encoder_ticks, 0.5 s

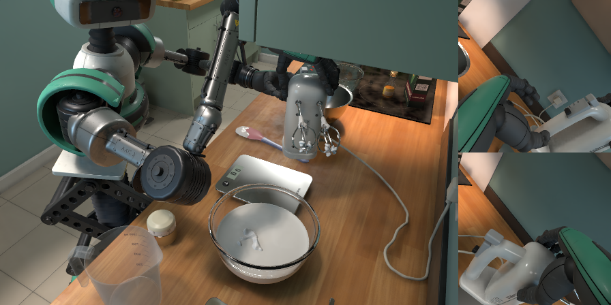R joints 93 47 -40 110 55 -108 46, 526 -223 298, 20 -4 -98, 97 -11 20, 74, tips 15 5 125, 22 93 126, 4 94 125, -12 93 122, -28 90 109. L joints 64 38 -61 121 6 -36 148, 529 -78 214, 22 -98 -1, -98 -22 0, 52, tips 15 -13 124, 24 -80 126, 7 -80 126, -10 -40 66, -21 -39 60. Torso joints 228. Base. Camera 341 -878 632, 3 80 -61, 100 -4 0
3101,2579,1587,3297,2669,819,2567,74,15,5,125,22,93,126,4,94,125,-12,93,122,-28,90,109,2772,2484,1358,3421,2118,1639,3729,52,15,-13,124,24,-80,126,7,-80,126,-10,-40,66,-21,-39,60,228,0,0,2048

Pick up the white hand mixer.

3104,2580,1590,3294,2676,818,2566,60,18,60,109,20,63,123,4,77,124,-12,85,122,-28,91,109,2769,2485,1358,3423,2115,1639,3730,52,15,-13,125,24,-80,126,7,-80,126,-10,-40,65,-21,-39,59,229,0,0,2048
